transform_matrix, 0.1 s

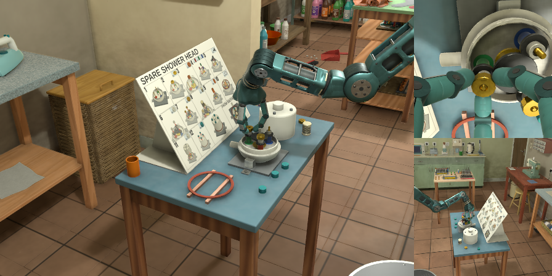R 610 -31 106, 0 0 -100, -61 80 0, 21, tips 0 -19 152, 18 10 152, -15 9 152. Base. Camera 480 1232 766, 18 -86 -48, -98 -19 -2
matrix: -0.796 -0.606 0.000 0.610 -0.606 0.796 -0.003 -0.031 0.002 -0.003 -1.000 0.106; gripper: 0.021; thumb: 0.000 -0.019 0.152; index: 0.018 0.010 0.152; middle: -0.015 0.009 0.152
base: 0.000 0.000 0.000

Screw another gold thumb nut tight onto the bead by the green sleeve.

matrix: -0.797 -0.605 -0.002 0.609 -0.605 0.797 -0.002 -0.032 0.003 0.000 -1.000 0.106; gripper: 0.023; thumb: 0.000 -0.020 0.151; index: 0.020 0.011 0.151; middle: -0.016 0.009 0.151
